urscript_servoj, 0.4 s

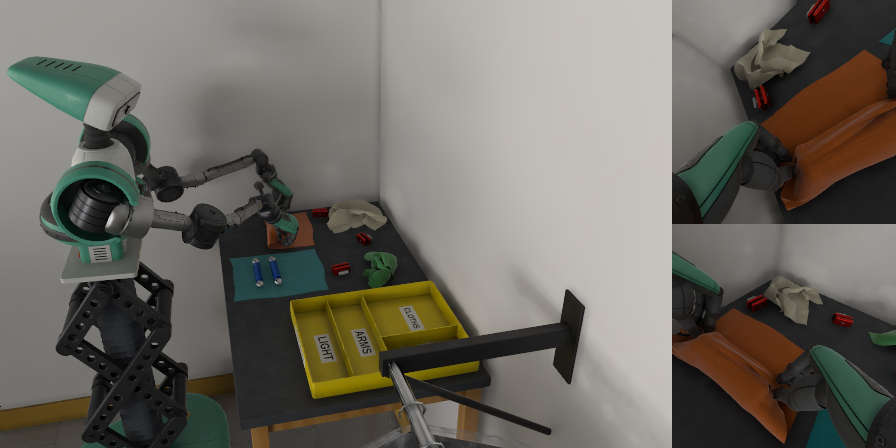R joints 61 -17 -85 44 41 -46 70, 488 264 24, -18 35 -92, 98 18 -12, 0, tips 16 40 125, 23 51 126, 4 50 126, -13 47 122, -27 49 109. L joints 21 34 4 77 35 -79 -10, 494 447 25, -27 -1 -96, -96 -1 27, 0, tips 15 -38 125, 21 -51 126, 4 -50 127, -12 -47 122, -28 -49 109. Torso joints 345. Base. Camera 329 -1633 1069, 16 87 -47, 98 -19 -3
servoj([1.0629, -0.2920, -1.4780, 0.7726, 0.7145, -0.7955, 1.2166]) # right
rq_move(255) # right
set_thumb([0.016, 0.040, 0.125]) # right
set_index([0.023, 0.051, 0.126]) # right
set_middle([0.004, 0.050, 0.126]) # right
set_ring([-0.013, 0.047, 0.122]) # right
set_little([-0.027, 0.049, 0.109]) # right
servoj([0.3657, 0.5888, 0.0763, 1.3430, 0.6029, -1.3782, -0.1776]) # left
rq_move(255) # left
set_thumb([0.015, -0.038, 0.125]) # left
set_index([0.021, -0.051, 0.126]) # left
set_middle([0.004, -0.050, 0.127]) # left
set_ring([-0.012, -0.047, 0.122]) # left
set_little([-0.028, -0.049, 0.109]) # left
set_torso([0.345])
set_base([0.000, 0.000, 0.0000])

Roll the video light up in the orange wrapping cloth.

servoj([1.0674, -0.3096, -1.4692, 0.7285, 0.7320, -0.7818, 1.1850]) # right
rq_move(181) # right
set_thumb([0.015, 0.024, 0.123]) # right
set_index([0.021, 0.070, 0.126]) # right
set_middle([0.004, 0.068, 0.125]) # right
set_ring([-0.013, 0.063, 0.122]) # right
set_little([-0.028, 0.067, 0.110]) # right
servoj([0.3927, 0.5853, 0.0648, 1.3116, 0.5981, -1.3708, -0.1856]) # left
rq_move(182) # left
set_thumb([0.015, -0.025, 0.124]) # left
set_index([0.021, -0.069, 0.125]) # left
set_middle([0.005, -0.069, 0.126]) # left
set_ring([-0.012, -0.064, 0.122]) # left
set_little([-0.028, -0.069, 0.109]) # left
